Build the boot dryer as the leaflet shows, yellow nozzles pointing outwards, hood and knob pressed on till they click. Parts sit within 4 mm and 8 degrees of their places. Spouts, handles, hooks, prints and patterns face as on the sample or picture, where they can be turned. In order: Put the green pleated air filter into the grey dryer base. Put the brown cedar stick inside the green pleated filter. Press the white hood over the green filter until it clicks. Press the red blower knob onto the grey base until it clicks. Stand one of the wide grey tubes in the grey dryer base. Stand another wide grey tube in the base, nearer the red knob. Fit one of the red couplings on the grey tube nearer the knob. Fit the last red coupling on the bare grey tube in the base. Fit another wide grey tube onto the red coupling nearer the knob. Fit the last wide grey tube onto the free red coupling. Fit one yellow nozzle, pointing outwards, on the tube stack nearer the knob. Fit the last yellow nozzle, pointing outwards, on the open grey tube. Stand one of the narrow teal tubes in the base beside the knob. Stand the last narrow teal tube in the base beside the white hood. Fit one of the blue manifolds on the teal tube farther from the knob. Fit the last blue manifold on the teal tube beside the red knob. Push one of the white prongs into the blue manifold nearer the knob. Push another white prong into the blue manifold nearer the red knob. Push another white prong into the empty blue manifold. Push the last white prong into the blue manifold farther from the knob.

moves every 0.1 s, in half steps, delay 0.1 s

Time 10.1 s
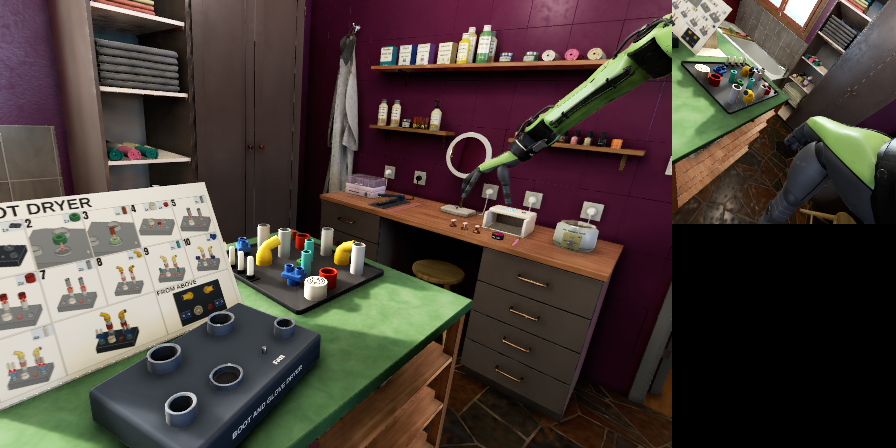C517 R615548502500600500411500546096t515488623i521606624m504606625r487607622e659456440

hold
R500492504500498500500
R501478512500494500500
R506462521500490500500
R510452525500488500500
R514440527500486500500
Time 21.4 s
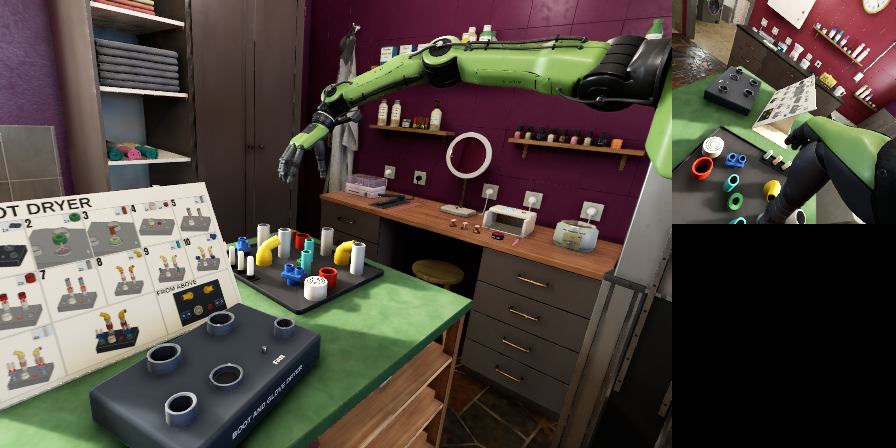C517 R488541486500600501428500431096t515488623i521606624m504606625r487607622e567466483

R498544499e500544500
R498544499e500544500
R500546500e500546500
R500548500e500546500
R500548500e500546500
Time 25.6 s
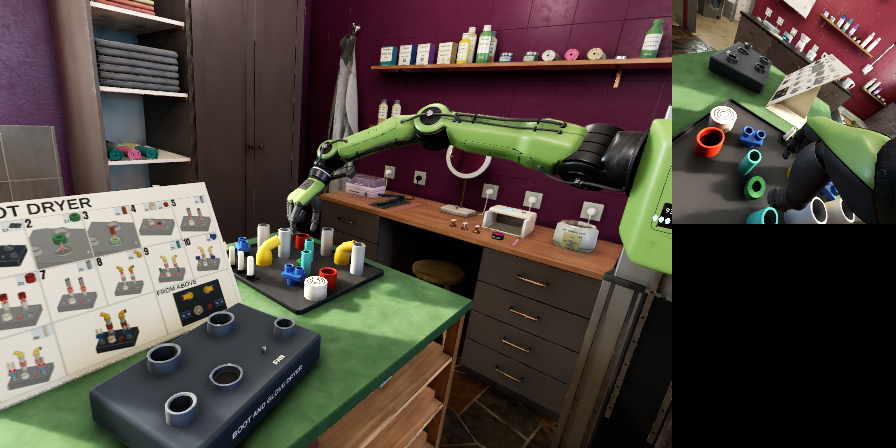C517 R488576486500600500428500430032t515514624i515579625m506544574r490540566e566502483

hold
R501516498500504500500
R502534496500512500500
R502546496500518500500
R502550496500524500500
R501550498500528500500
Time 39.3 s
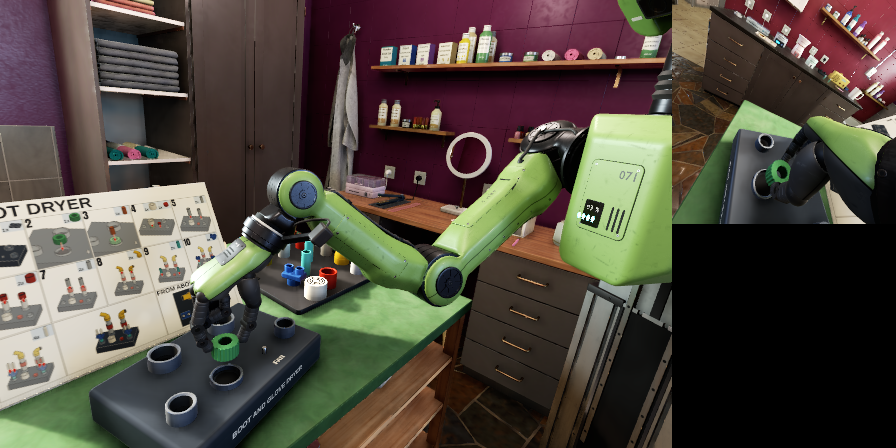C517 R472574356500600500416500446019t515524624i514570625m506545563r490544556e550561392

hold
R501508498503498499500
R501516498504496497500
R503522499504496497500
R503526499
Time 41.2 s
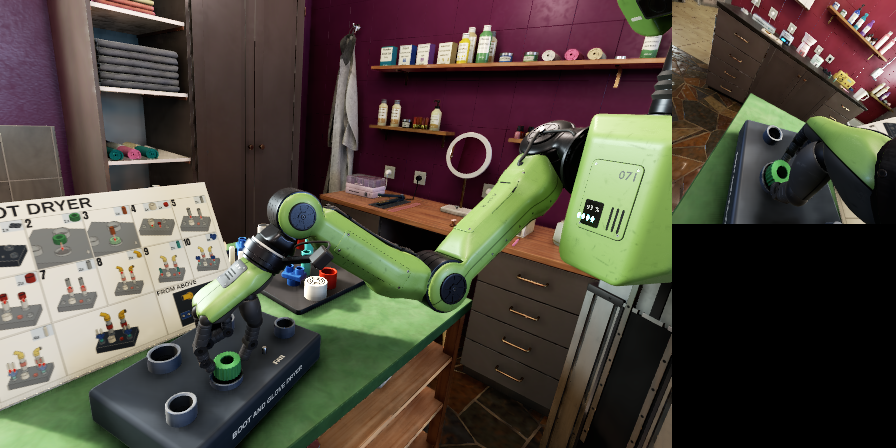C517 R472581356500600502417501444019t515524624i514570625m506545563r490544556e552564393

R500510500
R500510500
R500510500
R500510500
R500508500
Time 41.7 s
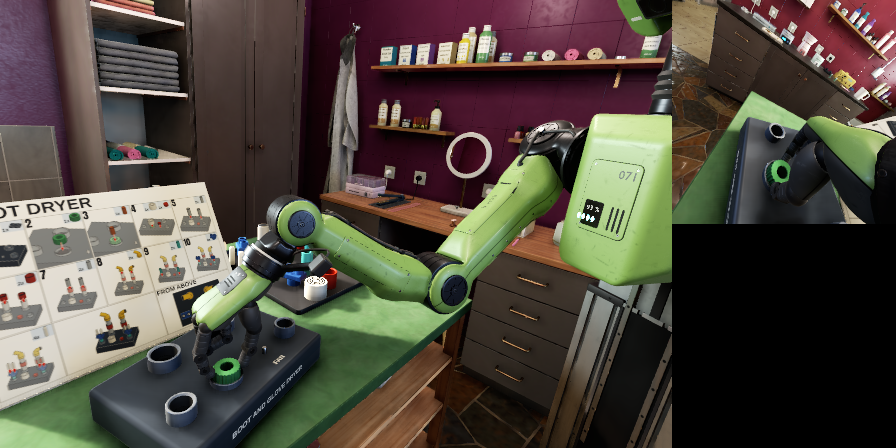C517 R472584356500600502417501444019t515524624i514570625m506545563r490544556e553565393

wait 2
R500502500t501506499i501494499
R500500500t500499500i500499500
Rt500498500i500501500
Rt500497500i500503500
Rt500497500i500504500
Rt500496500i500505500m500499503r500499502
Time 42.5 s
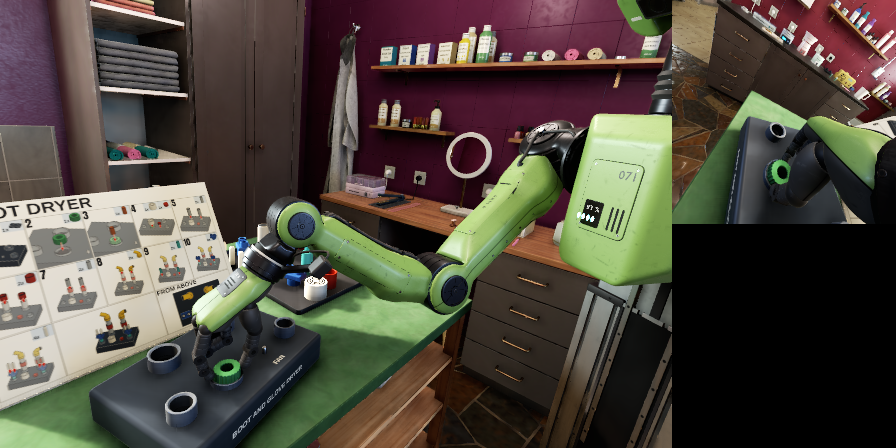C517 R472584356500600502417501444022t515521624i514572625m506545563r490544556e553565393

Rm500499507r500499505
Rt500497500m500498507r500499505
R500496500m500499507r500499505
R500476500m500500505r500499505
R500452500i501501500r500499504
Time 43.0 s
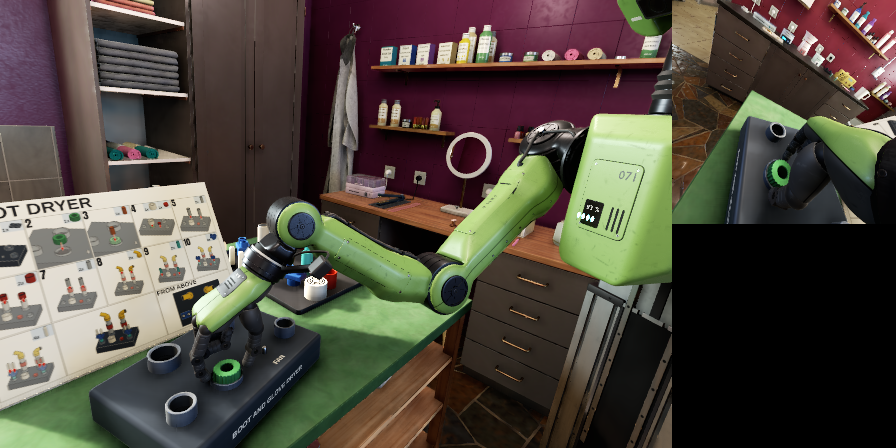C517 R472584356500600502417501444028t515517624i514576625m506543570r490542561e553565393

R499428502r500499503
R496418509500504500500m500500501r500499502
R485424539500514500500
R475438573498526499500
R469456594499534497500
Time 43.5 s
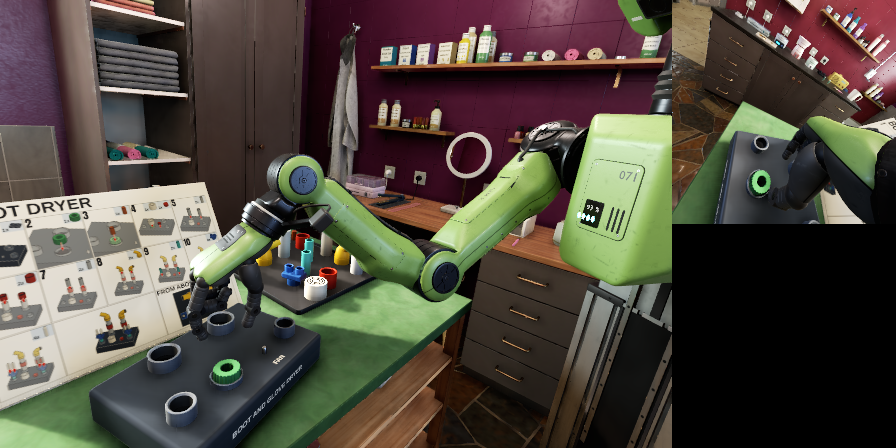C517 R471567359500600501415501448029t515516624i515577625m506543574r490540566e547558393

R468468602501534498500
R469478605500534500500
R470480606502534501500
R473484609503534499500
R475486610501536498500
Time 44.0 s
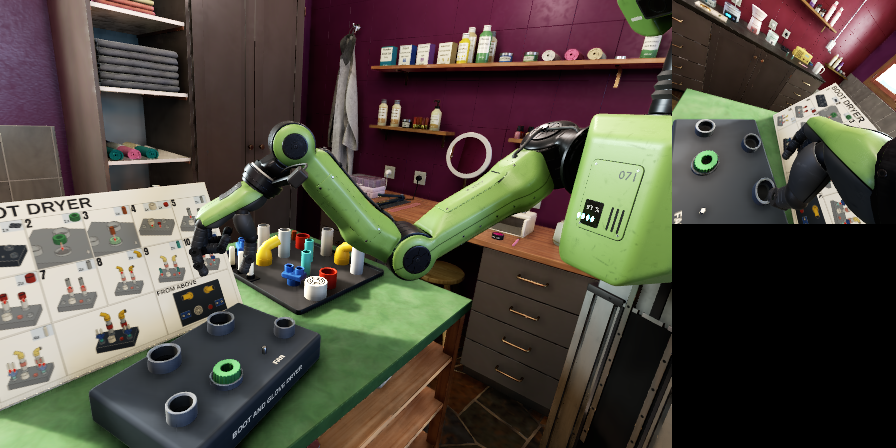C517 R463559385501600501403501476029t515516624i515577625m506543574r490540566e540556408

R478488609500536500500
R478488609502534501500
R481488611503534499500
R483490612503534499500
R486494611502534501500
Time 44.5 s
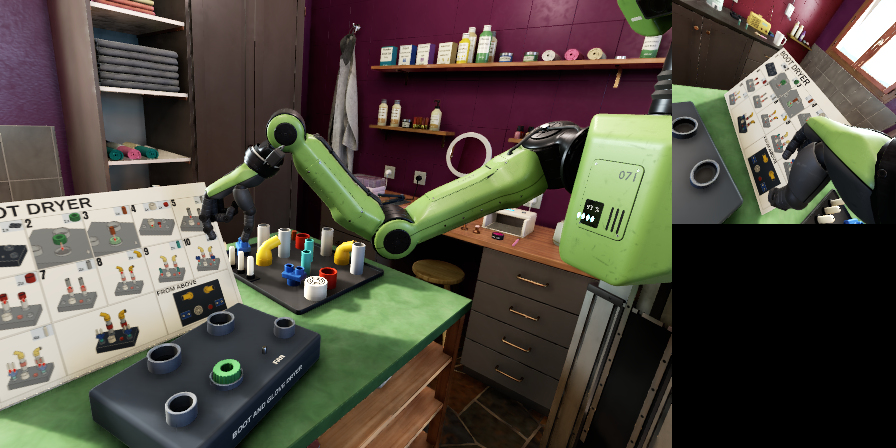C517 R457555414502600502400502508029t515516624i515577625m506543574r490540566e536552425

R487494612502534501500
R490494611501532498500
R492494612501532498500
R495496614502532501500
R498498613502532501500
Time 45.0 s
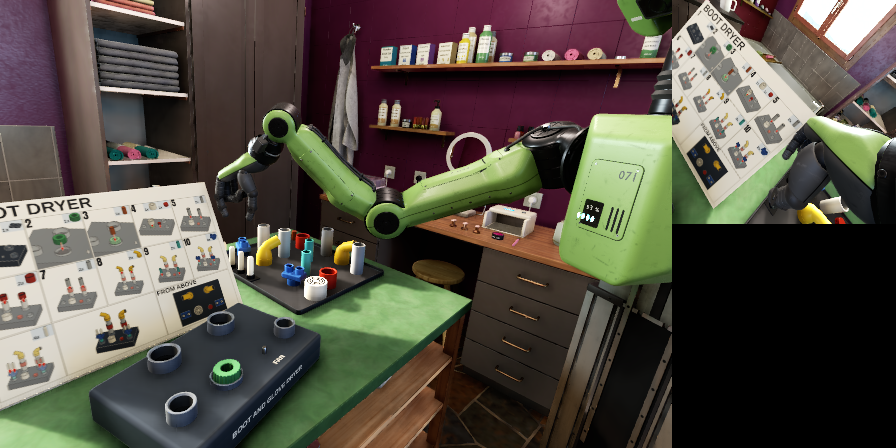C517 R454554443504600501407503538029t515516624i515577625m506543574r490540566e535547440

R503500613500532500500
R505500612500530500500
R508500611502530501500
R511502610502528501500
R515504610502528501500
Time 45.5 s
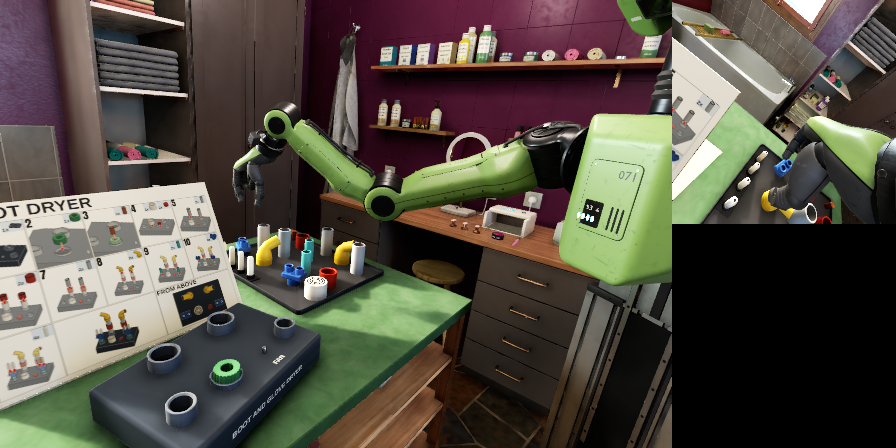C517 R455553472504600500422503562029t515516624i515577625m506543574r490540566e536541454

R518504609500528500500
R522504609500526500500
R525504608502526501500
R530508606501526503500
R533510605501526503500
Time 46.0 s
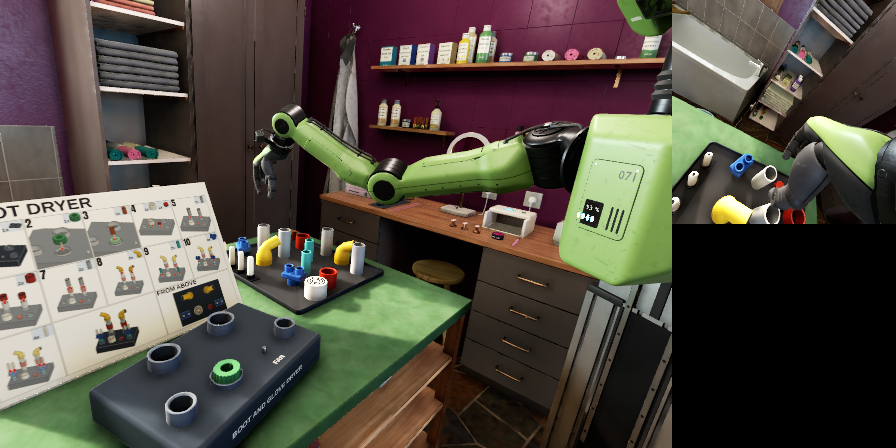C517 R460555501503600500439502580029t515516624i515577625m506543574r490540566e540534466

R538510603501524503500
R541512603501524503500
R544516597501522503500
R544520591502520501500
R538518572502518501500
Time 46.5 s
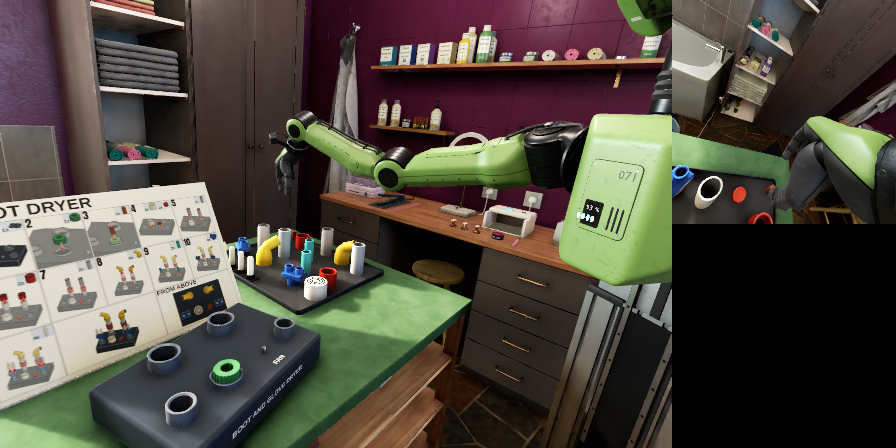C517 R470558528501600499459501591029t515516624i515577625m506543574r490540566e545528476

R530514553502514501500
R516508526502508501500
R505502507
R500500500
hold
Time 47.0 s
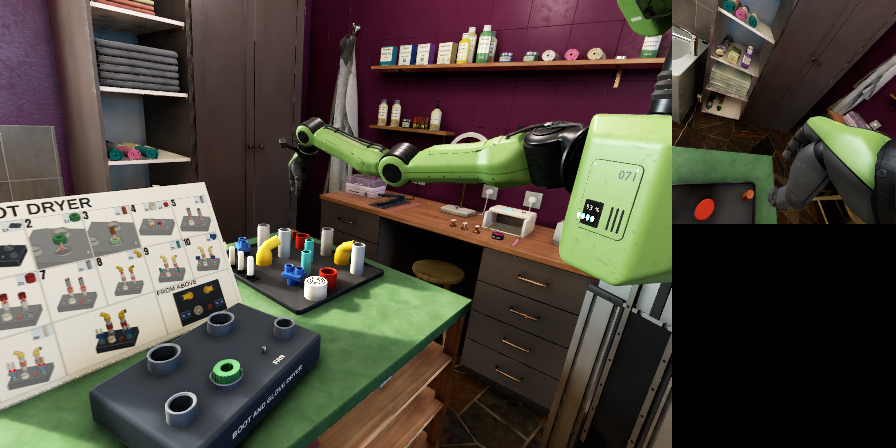C517 R476561540500600500468500595029t515516624i515577625m506543574r490540566e547527480

hold
R501508498e500510500
R501522498e500524500
R500538500e500538500
R500550500e500546500
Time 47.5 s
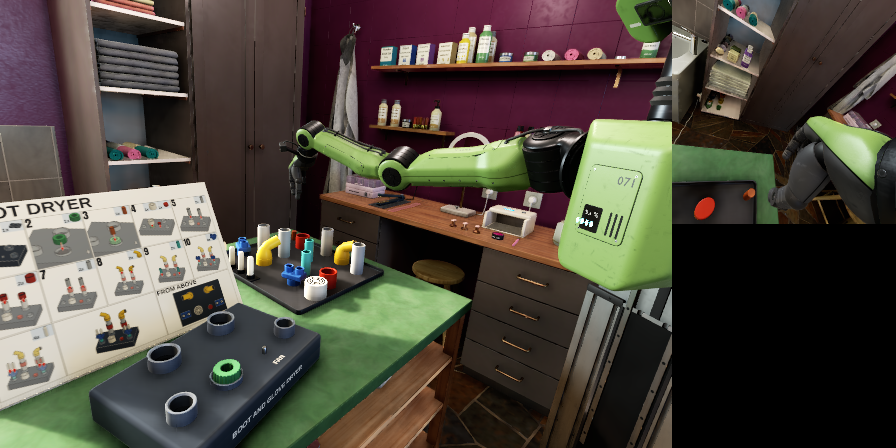C517 R476564540500600500468500595029t515516624i515577625m506543574r490540566e547529480

R500556500e500548500
R501552498e500548500
R501544498e500546500
R501544498e500546500
R500544500e500544500
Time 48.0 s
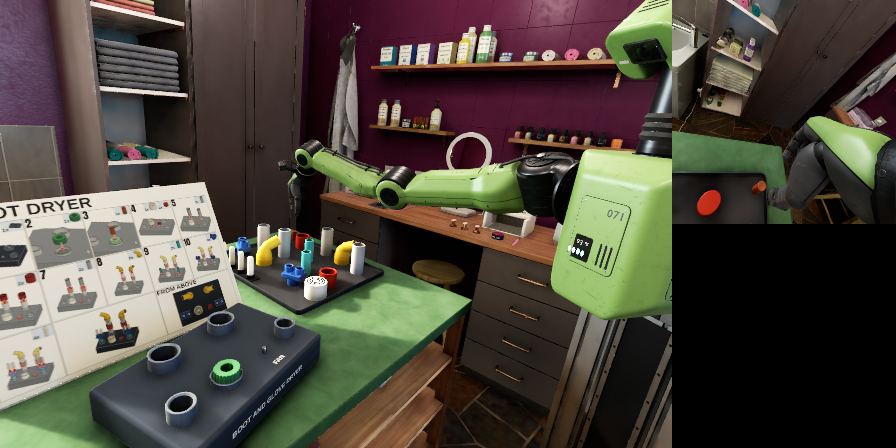C517 R476578540500600500468500595029t515516624i515577625m506543574r490540566e547541480

R500542500e500542500
R500532500e500540500
R501516498e499526502
hold
hold
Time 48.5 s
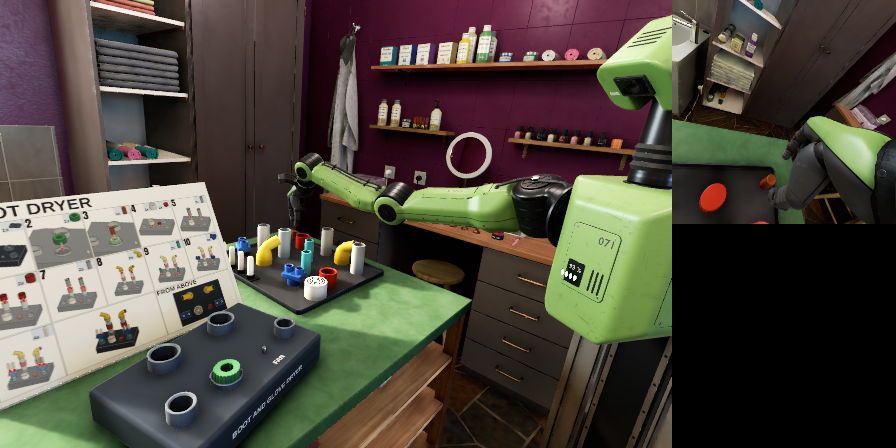C517 R476586540500600500468500595029t515516624i515577625m506543574r490540566e547552480

hold
hold
R501516498500502500500t500502500i500499500
R501528498500506500500t500505500i500496500
R501532498
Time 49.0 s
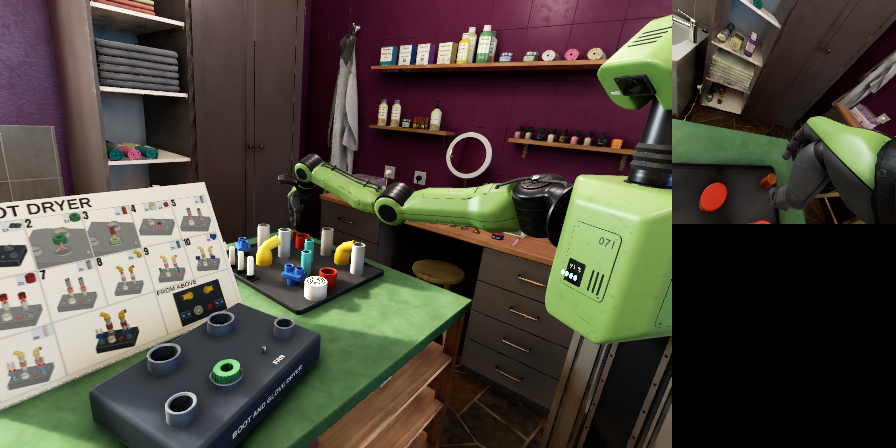C517 R476588540500600500469500595028t515517624i515577625m506543574r490540566e548552480

R501530498500504500500t500504500i500496500
R501526498t500504500i500496500
R500518500i500496500
R500508500t500503500r500500499
Rt500501500r499500500
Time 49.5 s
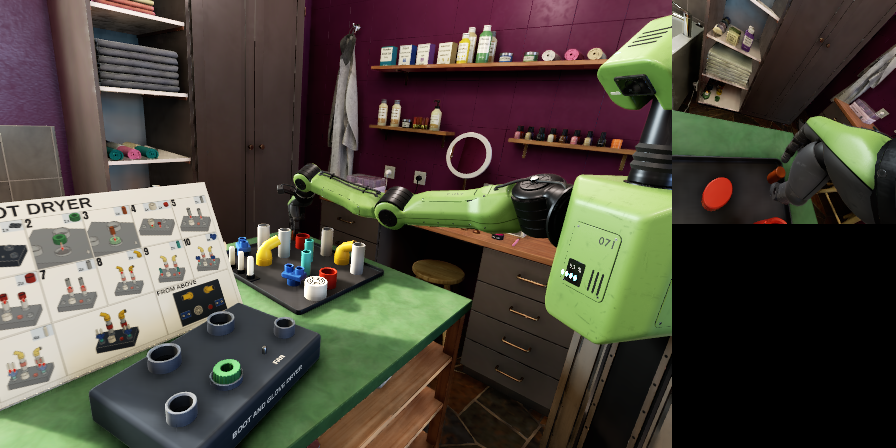C517 R476594540500600500472500596018t515523624i515571625m506543574r490540566e548555479

Rt500503500i500497500r500500499
Rt500499500i500501500r500500501
Rt500504499i500496499m500500499r501500500
R501502498t500504500i500496500m499500500r500500501
Ri499497500
Ri500498501m500500501
R500500500t500503500i500496500
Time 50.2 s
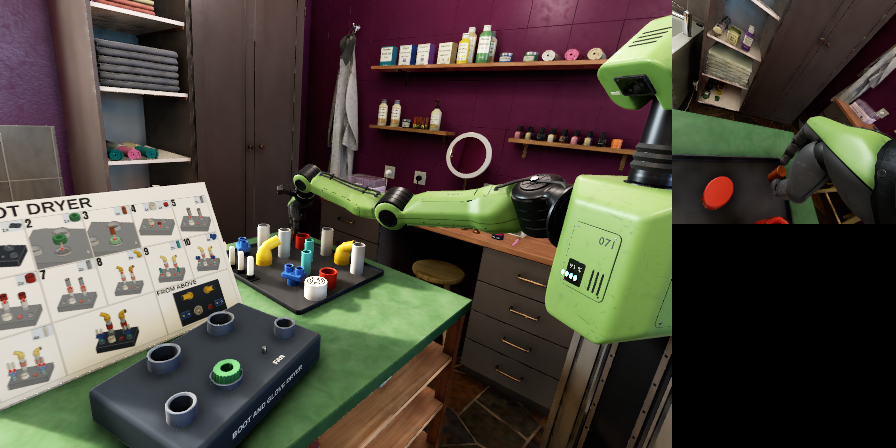C517 R476595540500600500472500596011t515528624i515566625m506543574r490540566e548555479

Rt500504500i500495500
Ri500494500
Rt500504500i500495500
Rt500504500i501495500
Rt500503499i501496499m500500499r500500499
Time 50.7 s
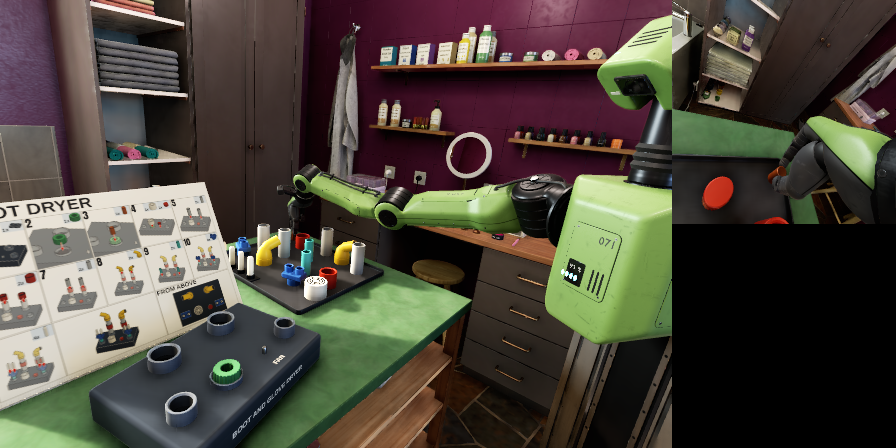C517 R476595540500600500472500596005t515532624i515561626m506543574r490540566e548555479

Rt500507498i501492497m500500497r500500497
Rt501511496i502489495
Ri501490496m500500497r500500497
Rt502512497i502489497m500500497r500500497
R501492498t501512497m500500497e500494500
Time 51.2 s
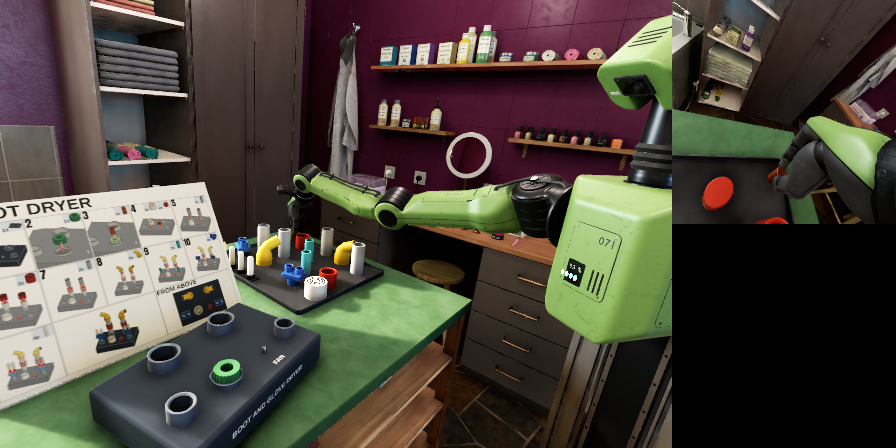C517 R476595540500600500472500596003t515533624i516559625m506543572r490540563e548555479

R501478498m500500497r500500497e500480500
R500462500e500466500
R500450500m500500497r500501497e500458500
R501450498e500458500
R501456498e500460500
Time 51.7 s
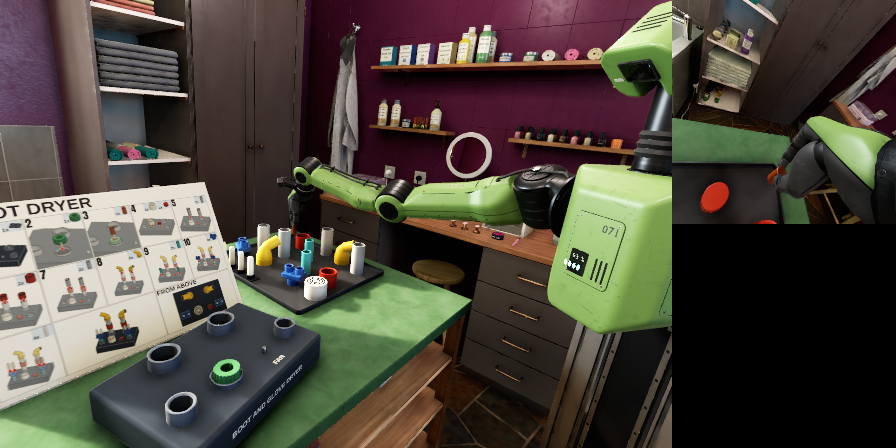C517 R476588540500600500472500596003t515533624i516559626m507544567r490541559e548549479

R500462500t502511497m500500497r500501498e500460500
R500462500e500460500
R500460500e500460500
R500460500m500501499r500501499e500460500
R500458500e500460500
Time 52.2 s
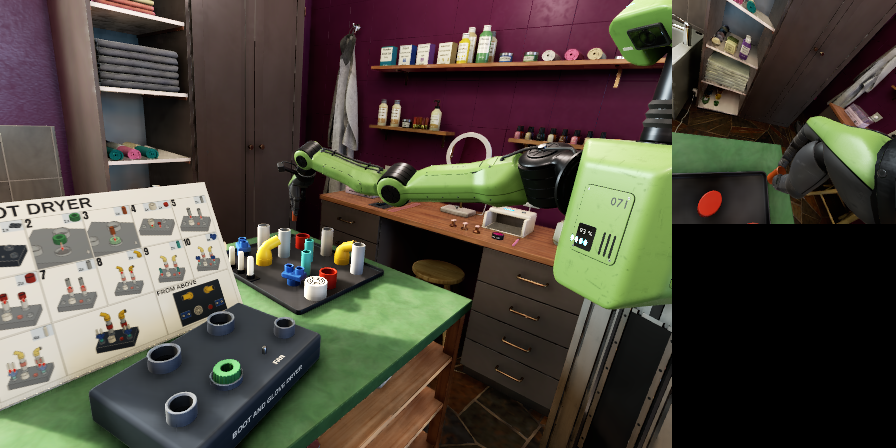C517 R476577540500600500472500596003t516533624i516559626m507544564r490542556e548538479

R501460498e500462500
R501462498e500462500
R500466500e500462500
R500474500e499464497
Re501478498
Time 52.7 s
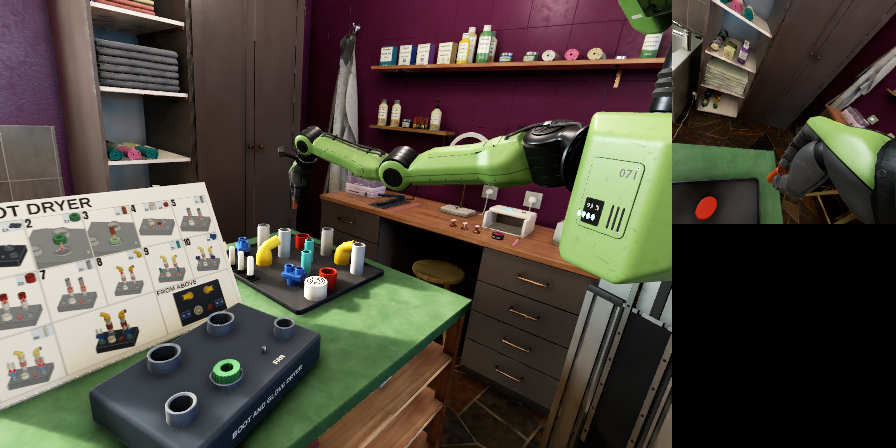C517 R476566540500600500472500596004t516533624i516560626m507545563r490543556e548528479

hold
R498500499
hold
hold
R491494482500496500500
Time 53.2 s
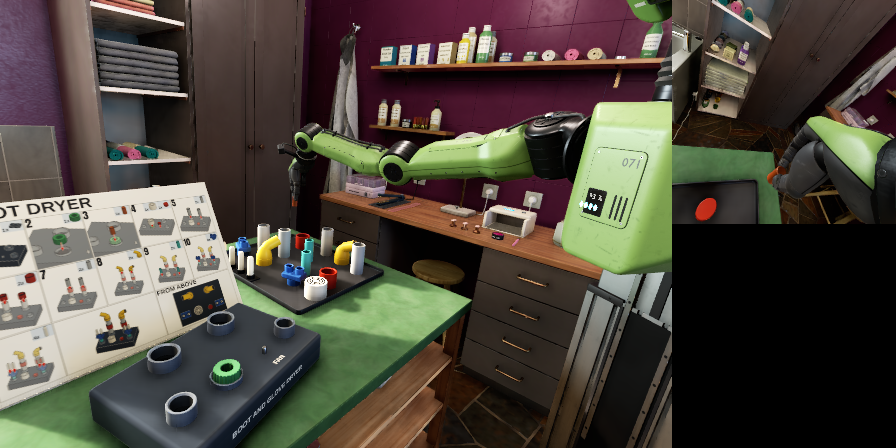C517 R476565540500600500472500596004t516533624i516560626m507545563r490543556e548525479

R479490461499490497500
R467486439499486497500
R462482428501484498500
R457484414501480498500
R456486407499476497500
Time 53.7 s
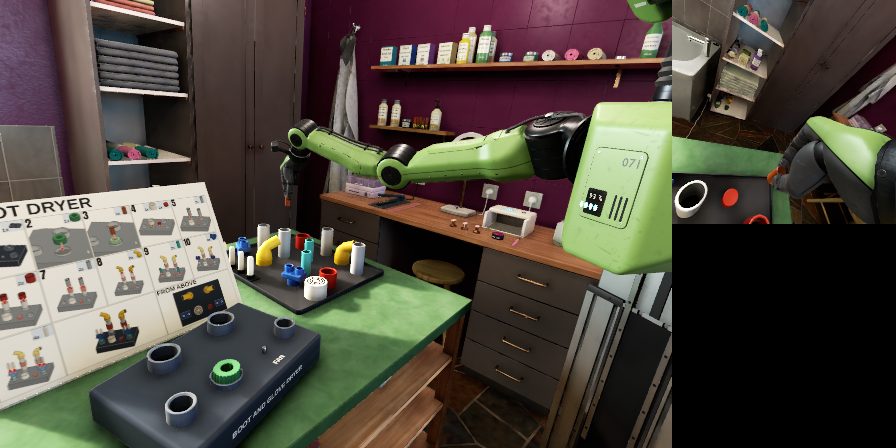C517 R470562529501600500463501593004t516533624i516560626m507545563r490543556e545528476

R458488399499476497500
R462488397499476497500
R466492396499474497500
R471492396500474500500
R474494394500474500500
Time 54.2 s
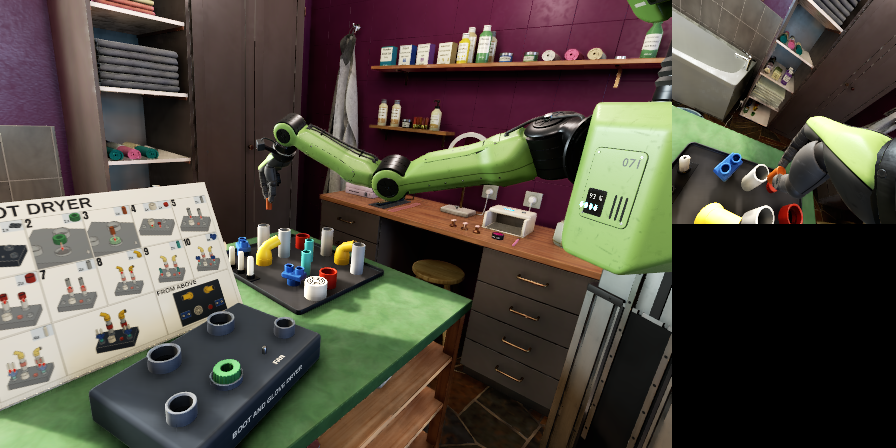C517 R460559503503600500443502582004t516533624i516560626m507545563r490543556e541534466

R479496394498474499500
R481496393498472499500
R487498391500472500500
R489500390500470500500
R491500391500470500500
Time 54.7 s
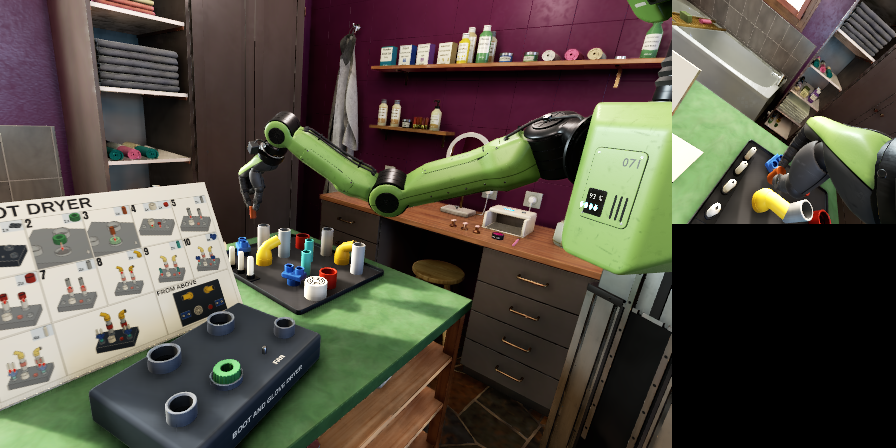C517 R455558475503600501425502566004t516533624i516560626m507545563r490543556e539541456

R494500390498470499500
R498502390498470499500
R503502390500468500500
R505504391500468500500
R507504390498468499500
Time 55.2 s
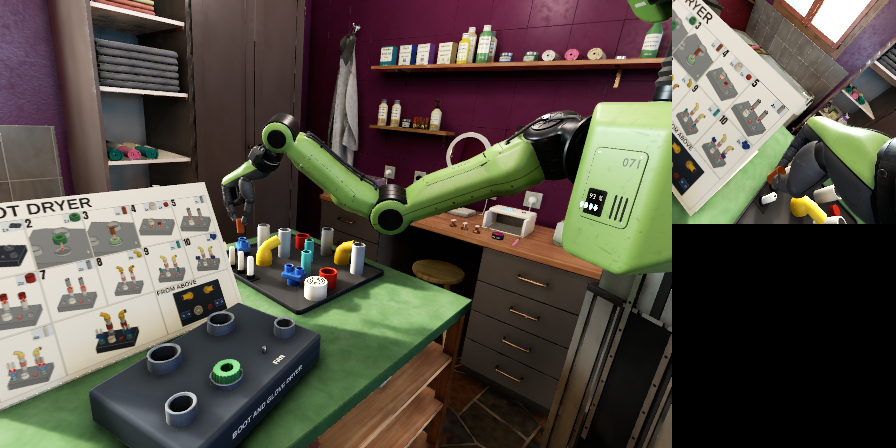C517 R454559447503600502409502542004t516533624i516560626m507545563r490543556e538547443

R508506388498468499500
R510506389499466502500
R514508391499466502500
R518510391498466499500
R518510391498466499500t502511497
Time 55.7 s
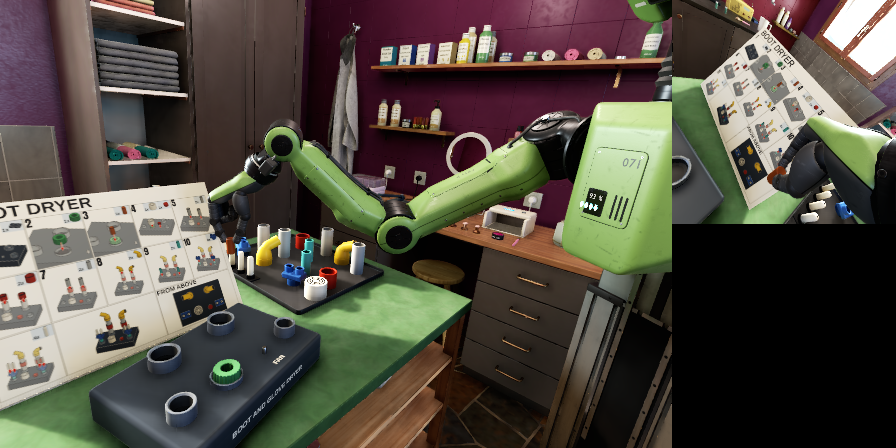C517 R456561418502600502401501513004t516533624i516560626m507545563r490543556e539553428

R520510392497466501500
R522512393497466501500
R523516393497466501500
R526516392497466501500
R530518394498466499500
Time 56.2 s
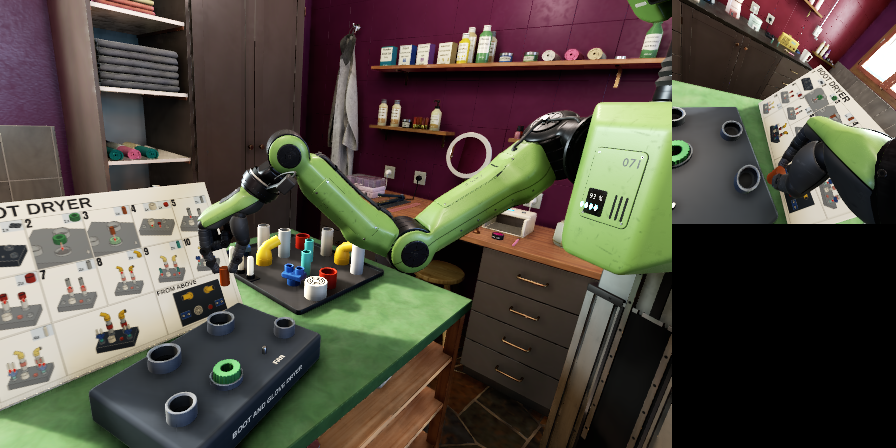C517 R461564390501600501402501482004t516533624i516560626m507545563r490543556e543556412

R530518394498466499500
R531522400497468501500
R531524406497470501500
R527522422497476501500
R522516442497482501500
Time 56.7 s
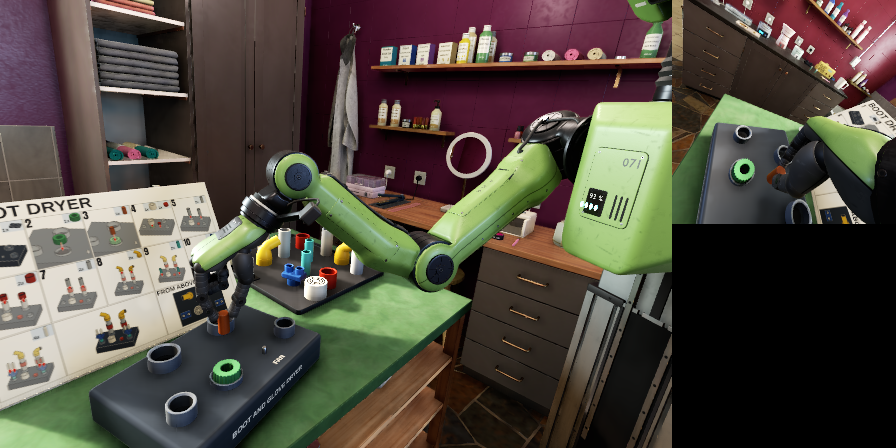C517 R469569364500600501411500454004t516533624i516560626m507545563r490543556e548557397

R513510469
R505504489500496500500
R501500498
hold
hold
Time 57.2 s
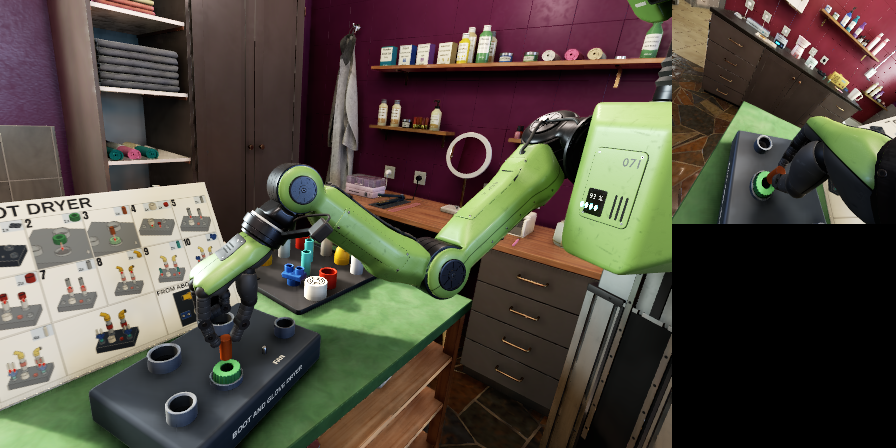C517 R472572356500600500416500446004t517533624i516560626m507545563r490543556e551558393

R503500499497502501500
R502502501
R502506501
R500508500
R500510500
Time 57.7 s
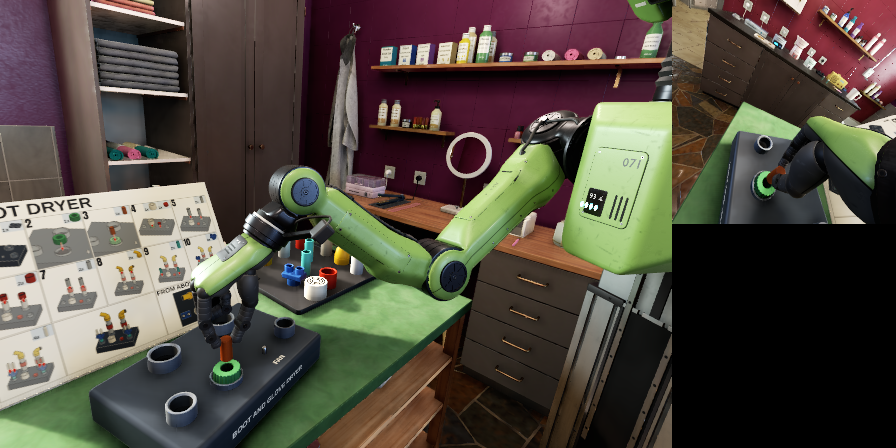C517 R472573356499600499415499447004t517533624i516560626m507545563r490543556e552559393

R500512500
R502512501
R502512501
R500510500
R498510499
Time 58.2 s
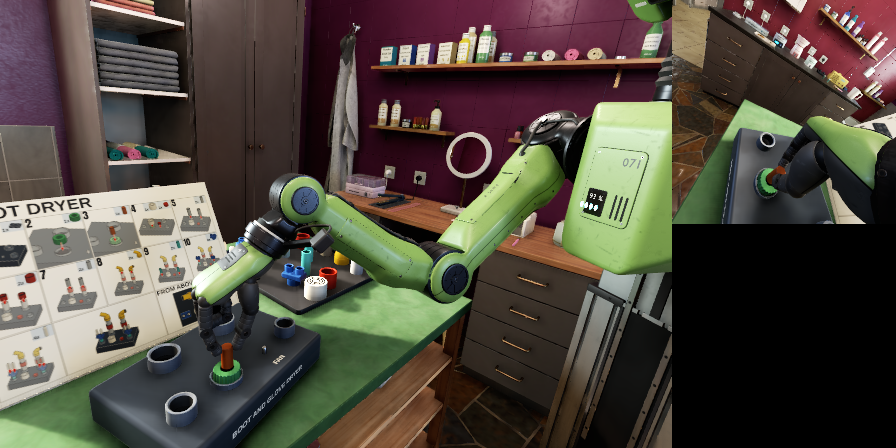C517 R472576356499600499415499447004t517533624i516560626m507545563r490543556e553560393

R500510500
R500510500
R500510500
R500512500
R500512500
